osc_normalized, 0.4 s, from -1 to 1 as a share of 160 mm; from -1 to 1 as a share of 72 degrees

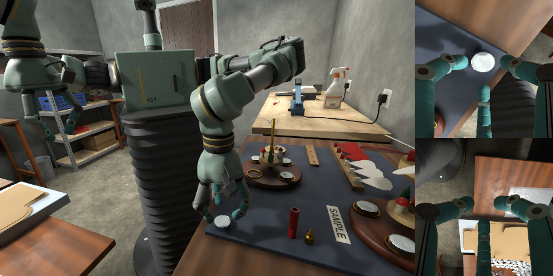R 350 -269 243, 0 0 -100, 41 -91 0, 31, tips 0 -23 146, 20 12 147, -20 12 146. L 526 48 59, 0 0 -100, 30 -95 0, 48, tips 0 32 146, 28 -16 147, -28 -16 147. Base. Camera 832 -74 352, -89 29 -35, 33 94 -6

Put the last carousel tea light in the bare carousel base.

[0.000, 0.000, 0.000, 0.000, 0.000, 0.000, 0.57, 0.000, 0.000, 0.000, 0.000, 0.000, 0.000, 0.000, 0.000, 0.000, -0.001, 0.008, -0.138, 0.000, 0.000, 0.000, 0.32, 0.000, 0.000, 0.000, 0.000, 0.000, 0.000, 0.000, 0.000, 0.000, 0.000, 0.000, 0.000]
